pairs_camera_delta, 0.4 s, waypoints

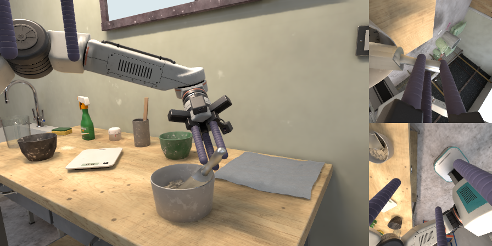R -214 -94 346, 4 98 20, 31 18 -94, 116. L 60 75 530, 19 75 -64, 75 -53 -39, 32. Camera 335, -5 -98 -20

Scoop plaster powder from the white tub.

R: position x=+0 y=+0 z=+0 | L: position x=+0 y=+0 z=+0 grip=-9
